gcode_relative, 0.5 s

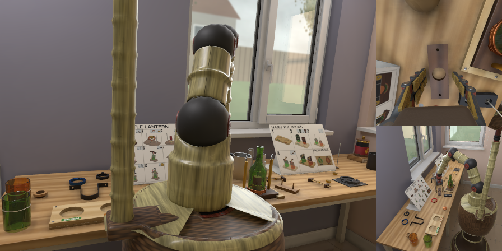R 541 -299 25, 1 0 -100, -94 -35 -1, 73. Base. Camera -538 235 486, 93 -32 -16, -32 -95 6

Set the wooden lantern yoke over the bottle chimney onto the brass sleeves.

G91 G1 X0.0 Y0.0 Z0.0 A0.0 B0.0 C0.0 S43.2
